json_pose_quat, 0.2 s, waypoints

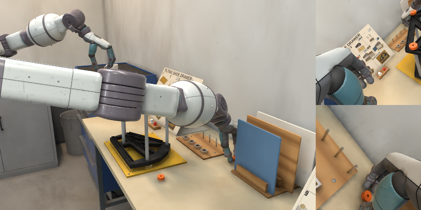R 1013 -205 24, 5 -21 -98, 97 26 0, 33, tips 21 31 153, 34 84 155, 9 85 154. L 643 356 328, 0 1 -100, -96 28 1, 29, tips 21 -34 153, 34 -83 155, 9 -83 154. Base. Camera 330 -981 547, 40 87 -30, 91 -42 -1
{"right": {"position": [1.013, -0.205, 0.024], "rotation": [0.086, 0.604, 0.789, -0.067], "gripper": 0.033, "thumb": [0.021, 0.031, 0.153], "index": [0.034, 0.084, 0.155], "middle": [0.009, 0.085, 0.154]}, "left": {"position": [0.643, 0.356, 0.328], "rotation": [0.003, -0.601, 0.799, 0.007], "gripper": 0.029, "thumb": [0.021, -0.034, 0.153], "index": [0.034, -0.083, 0.155], "middle": [0.009, -0.083, 0.154]}, "base": [0.000, 0.000, 0.000]}

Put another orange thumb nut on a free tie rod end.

{"right": {"position": [1.014, -0.205, 0.024], "gripper": 0.021, "thumb": [0.021, 0.037, 0.153], "index": [0.034, 0.078, 0.155], "middle": [0.009, 0.078, 0.154]}, "left": {"index": [0.033, -0.083, 0.154], "middle": [0.009, -0.084, 0.154]}}
